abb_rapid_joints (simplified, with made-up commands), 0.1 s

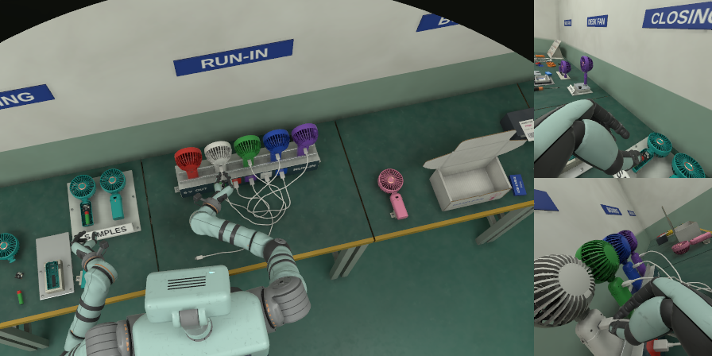R joints 38 13 -56 73 100 114 -38, 566 -146 163, 98 -3 -21, -4 -100 0, 0, tips 12 33 104, 14 46 105, 6 37 56. L joints -2 33 -9 144 134 108 -100, 400 309 278, 78 -25 -58, -29 -96 1, 11, tips 13 -23 104, 13 -56 106, 5 -36 62. Torso joints 373. Base. Camera -224 -93 1894, 39 -11 -91, -22 -97 2
T_ROB_R: MoveAbsJ [37.9,13.3,-55.7,72.9,100.2,114.4,-37.5], v10, fine, tool0;
T_ROB_R: g_MoveTo 0.0;
T_ROB_R: Set_thumb [12.3,32.7,103.9];
T_ROB_R: Set_index [13.7,46.0,104.6];
T_ROB_R: Set_middle [5.7,36.9,55.7];
T_ROB_L: MoveAbsJ [-1.6,33.3,-8.9,143.8,133.8,108.2,-100.4], v10, fine, tool0;
T_ROB_L: g_MoveTo 11.0;
T_ROB_L: Set_thumb [12.7,-22.7,104.4];
T_ROB_L: Set_index [12.7,-56.2,105.8];
T_ROB_L: Set_middle [5.4,-36.5,62.4];
Set_torso [372.6];
Set_base [0.0,0.0,0.0];

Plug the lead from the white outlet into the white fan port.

T_ROB_R: MoveAbsJ [38.9,12.8,-55.6,70.7,101.5,112.7,-36.2], v100, fine, tool0;
T_ROB_R: g_MoveTo 0.3;
T_ROB_R: Set_thumb [13.4,38.7,101.8];
T_ROB_R: Set_index [14.7,41.0,102.6];
T_ROB_R: Set_middle [5.6,36.8,54.2];
T_ROB_L: MoveAbsJ [-1.4,33.3,-8.9,143.5,134.0,108.1,-100.4], v20, fine, tool0;
T_ROB_L: g_MoveTo 11.1;
T_ROB_L: Set_thumb [12.5,-23.0,104.5];
T_ROB_L: Set_index [12.6,-55.8,105.0];
T_ROB_L: Set_middle [5.4,-36.6,62.6];
